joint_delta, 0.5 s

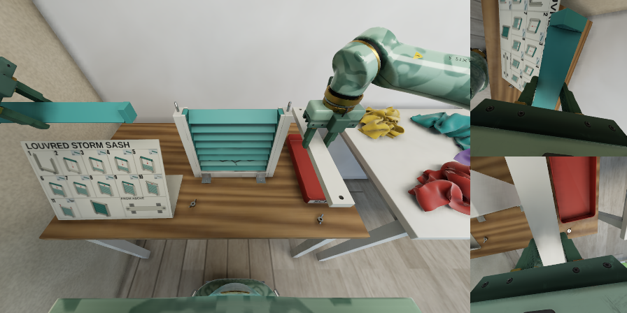R joints 108 49 -92 109 -120 113 23, 472 -226 1009, 0 0 -100, 0 -100 0, 45. L joints 136 84 -102 116 -124 109 -93, 456 421 1117, 42 0 -91, 91 0 42, 42. Torso joints 290. Base. Head 0 50. Camera 163 0 1321, 64 0 -77, 0 -100 0

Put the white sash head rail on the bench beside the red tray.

R337487472467428343561490 L500500500500501500500490 B500500500 E501500
